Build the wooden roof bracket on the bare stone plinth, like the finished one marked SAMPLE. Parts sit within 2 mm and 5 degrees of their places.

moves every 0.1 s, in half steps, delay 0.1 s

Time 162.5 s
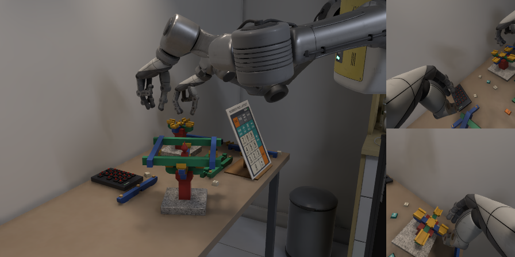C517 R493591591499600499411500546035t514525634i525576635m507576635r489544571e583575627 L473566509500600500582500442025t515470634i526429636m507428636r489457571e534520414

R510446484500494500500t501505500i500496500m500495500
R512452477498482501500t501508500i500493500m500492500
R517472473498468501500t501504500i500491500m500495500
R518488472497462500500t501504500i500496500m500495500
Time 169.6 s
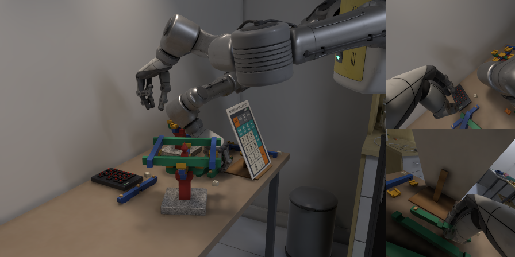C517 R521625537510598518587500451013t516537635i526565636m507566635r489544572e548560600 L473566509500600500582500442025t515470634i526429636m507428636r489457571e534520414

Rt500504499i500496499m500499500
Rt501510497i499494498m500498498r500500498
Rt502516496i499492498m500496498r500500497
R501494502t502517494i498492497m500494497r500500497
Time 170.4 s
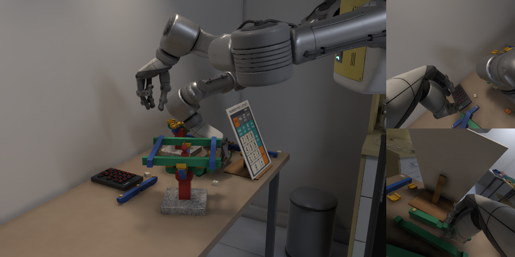C517 R520620538511598518585500447009t516538634i526563636m507564635r489544567e547558603 L473566509500600500582500442025t515470634i526429636m507428636r489457571e534520414

R474446537499536498500t502515495r500501497
R472452536497536500500t502515495r500501497
R472456536498536501500t502515495r500501497
R471458537500536500500t502515495
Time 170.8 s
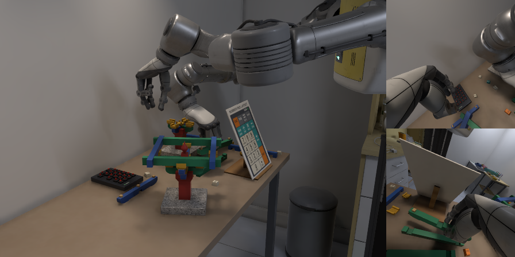C517 R515608545515598514569500427009t516538634i526563636m507564635r489545563e549553614 L473566509500600500582500442025t515470634i526429636m507428636r489457571e534520414

R472460536500536500500t502515495r500501498
R474462537500536500500
R474462537500536500500
R474462534500536500500
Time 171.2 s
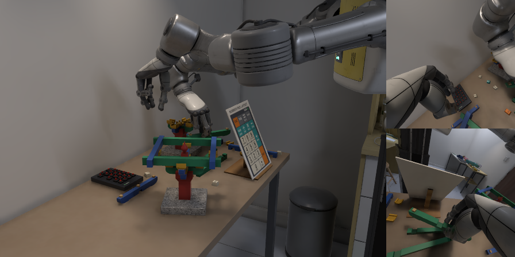C517 R508599553518598509546500411009t516538634i526563636m507564635r489546561e552549623 L473566509500600500582500442025t515470634i526429636m507428636r489457571e534520414

R474462534500536500500
R475464536501536502500
R475462536501536502500
R474462534500536500500
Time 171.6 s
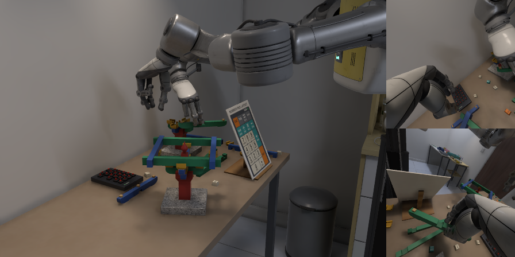C517 R502591560520598504520500402009t516538634i526563636m507564635r489546561e556546631 L473566509500600500582500442025t515470634i526429636m507428636r489457571e534520414

R474462534500536500500
R472460536500536503500
R474458537500536503500
R474458537500536500500e510474525
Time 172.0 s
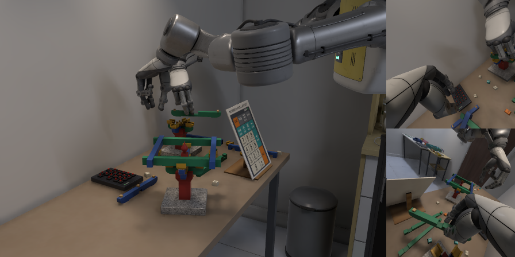C517 R496583568519598499493500400009t516538634i526563636m507564635r489546561e560542637 L473566510500600500582500442025t515470634i526429636m507428636r489457571e534520414

R471458540500536500500
R468462542500536500500
R464478548500536500500
R463500549501534502500
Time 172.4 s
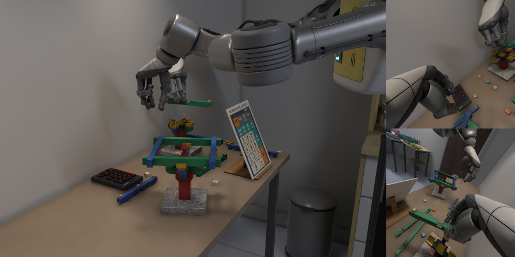C517 R488574578518598493463500407009t516538634i526563636m507564635r489546561e564536644 L473566510500600500582500442025t515470634i526429636m507428636r489457571e534520414

R474540534501522502500
R488574517
R500576503
R502556496
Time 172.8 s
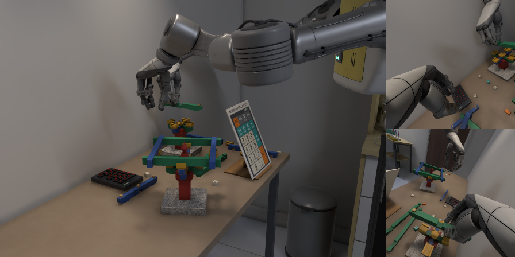C517 R483585585517598491451500413009t516538634i526563636m507564635r489546561e566541643 L473566510500600500582500442025t515470634i526429636m507428636r489457571e534520414

R503528497
hold
hold
hold
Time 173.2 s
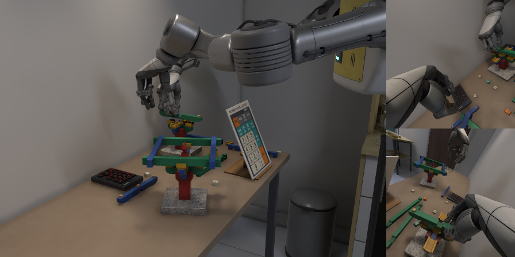C517 R483590584517598491451500413009t516538634i526563636m507564635r489546561e566543642 L473566510500600500582500442025t515470634i526429636m507428636r489457571e534520414

hold
hold
hold
R502496496
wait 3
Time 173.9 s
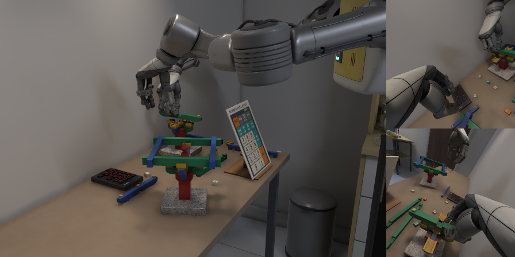C517 R483590584517598491451500413009t516538634i526563636m507564635r489546561e566543642 L473566510500600500582500442025t515470634i526429636m507428636r489457571e534520414

R503506500497504500500
R503514503493506498500
R503510503
hold
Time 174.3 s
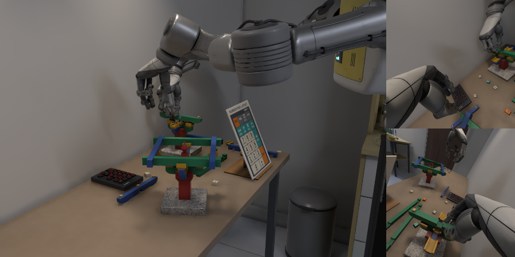C517 R483592585518598487449498414009t516538634i526563636m507564635r489546561e567545642 L473566510500600500582500442025t515470634i526429636m507428636r489457571e534520414

hold
hold
R502502499
R502504499
R502506499
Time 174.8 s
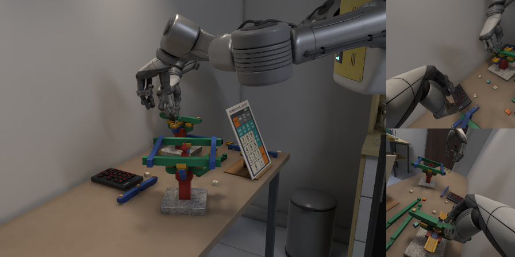C517 R482593585518598487449498414009t516538634i526563636m507564635r489546561e567545642 L473566510500600500582500442025t515470634i526429636m507428636r489457571e534520414

R503506500
R504504499
R503504497
hold
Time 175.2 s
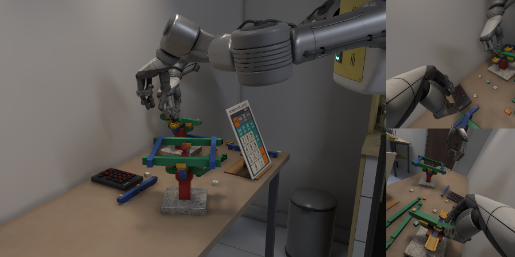C517 R483595585517598487449498414009t516538634i526563636m507564635r489546561e568546642 L473566510500600500582500442025t515470634i526429636m507428636r489457571e534520414

hold
hold
hold
hold
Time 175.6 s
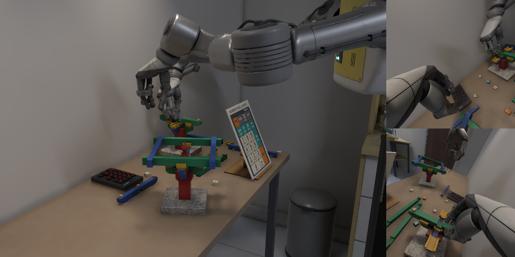C517 R483595585517598487449498414009t516538634i526563636m507564635r489546561e567546642 L473566510500600500582500442025t515470634i526429636m507428636r489457571e534520414

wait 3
Rt501507498i499495499m499497499
Rt500499500i500499500m500499500
Ri500501500m500501500
hold
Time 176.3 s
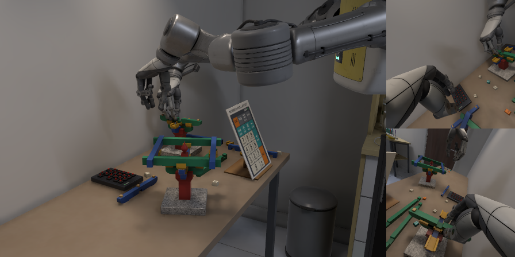C517 R483595585517598487449498414011t516536635i526563636m507564635r489546561e567546642 L473566510500600500582500442025t515470634i526429636m507428636r489457571e534520414

Rt500500499i500502500m500502500
Rm500502500
Rt499496500i500505500m500506500r500500501
Rt499494500i500507499m500509500r500498505
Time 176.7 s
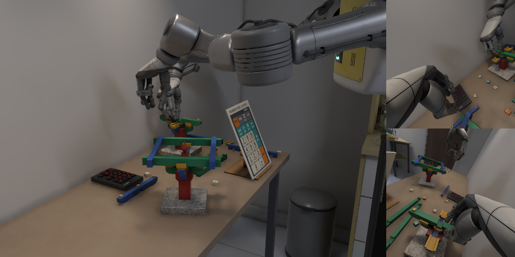C517 R483595585517598487449498414014t516536634i526565636m507566635r489546561e567546642 L473566510500600500582500442025t515470634i526429636m507428636r489457571e534520414

Rm500506500r500499506
R503498497m500501500r500499506
Ri499501500r500499506
hold
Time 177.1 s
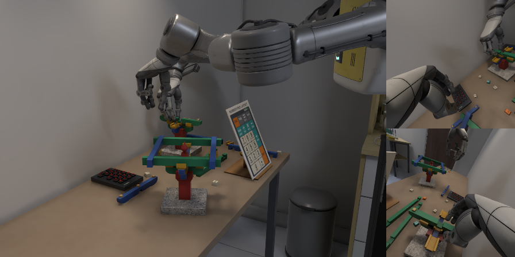C517 R483595585517598487449498414026t515530634i526572635m507573635r489544567e568546642 L473566510500600500582500442025t515470634i526429636m507428636r489457571e534520414

R502484499i500499500
R503458497r500500501
R502440480
R502436452
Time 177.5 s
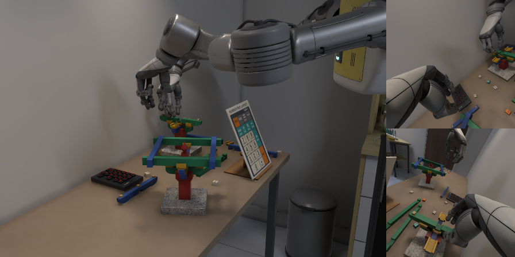C517 R483588583517598487449498414026t515530634i526571635m507572635r489543571e567543643 L473566510500600500582500442025t515470634i526429636m507428636r489457571e534520414

R501442426
R500454412
R500470409
R501484411
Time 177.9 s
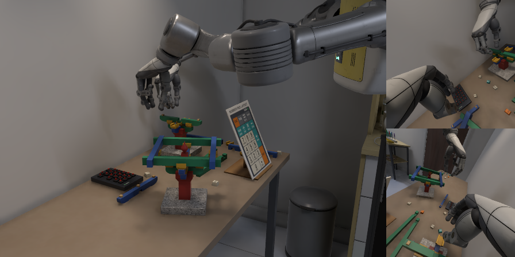C517 R482578566518598488449498414025t515530634i526571635m507572635r489543571e560542638 L473566509501600500582500442025t515470634i526429636m507428636r489457571e534520414

R501498426
R503514451
R502518475
R504512492
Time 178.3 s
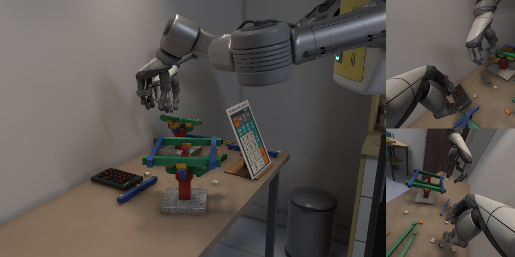C517 R482580555518598488449498414025t515530634i526571635m507572635r489543571e557544632 L473566509500600500582500442025t515470634i526429636m507428636r489457571e534520414

hold
hold
hold
B500501498
B500505492
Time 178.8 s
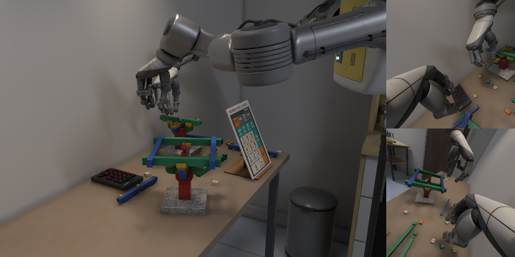C517 R482581555517598488449498414025t515530634i526571635m507572635r489543571e557545632 L473566510500600500582500442025t515470634i526429636m507428636r489457571e534520414

B500510482
B500515473
B500520464
B500525456
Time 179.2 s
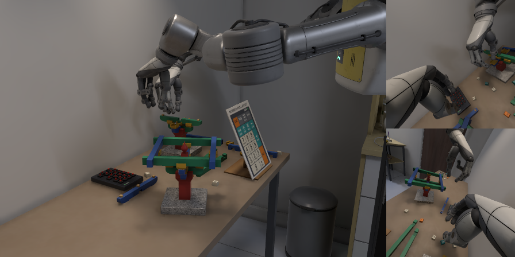C517 R484581559517598487445498417025t515530634i526571635m507572635r489543571e563545632 L473566514501600500579500438025t515470634i526429636m507428636r489457571e529520416

B501530448
B501534441
B501537435
B501540430
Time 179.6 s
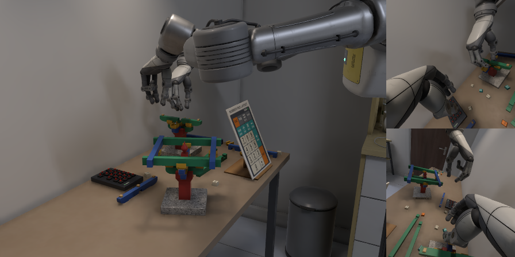C517 R492581570515598484433498426025t515530634i526571635m507572635r489543571e581545631 L474566527500600500568500427025t515470634i526429636m507428636r489457571e514520422

B502543425
B502544421
B502545419
B502546419
